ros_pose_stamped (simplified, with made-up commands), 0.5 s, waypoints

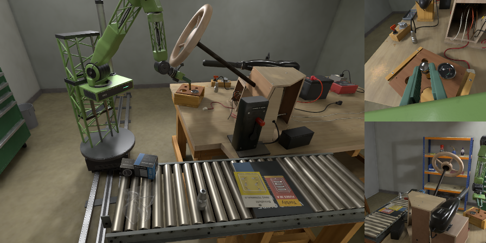R 685 310 147, 46 72 -52, 88 -45 15, 19. Base. Camera 1411 -859 643, -47 71 -52, 82 57 3
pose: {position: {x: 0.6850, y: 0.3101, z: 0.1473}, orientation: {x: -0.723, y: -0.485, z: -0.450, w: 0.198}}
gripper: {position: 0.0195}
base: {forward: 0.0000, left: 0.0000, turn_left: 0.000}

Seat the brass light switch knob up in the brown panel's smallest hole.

pose: {position: {x: 0.6887, y: 0.3097, z: 0.1380}, orientation: {x: -0.726, y: -0.491, z: -0.442, w: 0.190}}
gripper: {position: 0.0000}
base: {forward: 0.0000, left: 0.0001, turn_left: 0.000}
